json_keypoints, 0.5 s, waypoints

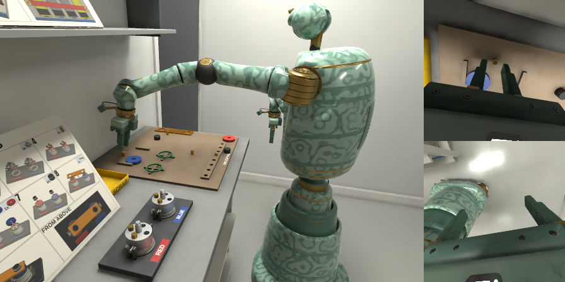R 286 -295 767, 0 0 -100, 28 -96 0, 110. L 651 457 910, 17 5 -98, 25 -97 -1, 28. Base. Camera -87 1119 1331, 43 -81 -39, -88 -48 3
{"right": {"points": [286.0, -294.5, 887.4, 268.1, -232.5, 767.1, 304.0, -357.5, 767.7]}, "left": {"points": [630.4, 450.7, 1028.3, 656.9, 433.3, 910.0, 644.7, 480.1, 910.3]}, "base": [0.0, 0.0, 0.000]}

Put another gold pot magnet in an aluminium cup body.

{"right": {"points": [285.8, -294.3, 887.4, 268.0, -232.4, 767.1, 303.9, -357.3, 767.7]}, "left": {"points": [631.5, 449.4, 1003.4, 658.1, 431.9, 885.2, 645.8, 478.8, 885.5]}}
